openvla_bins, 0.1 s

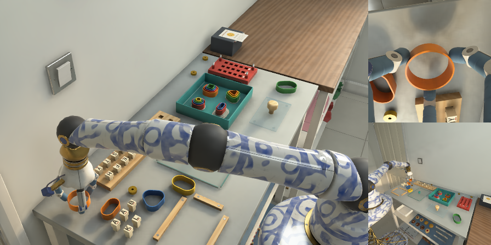R -287 208 1037, -13 75 65, -40 -64 65, 56, tips 0 -36 146, 31 17 146, -31 18 146. Base. Camera 864, 2 -77 -64

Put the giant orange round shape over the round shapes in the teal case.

128 121 123 128 128 128 73 128 128 128 128 128 128 128 128 128 128 128 128
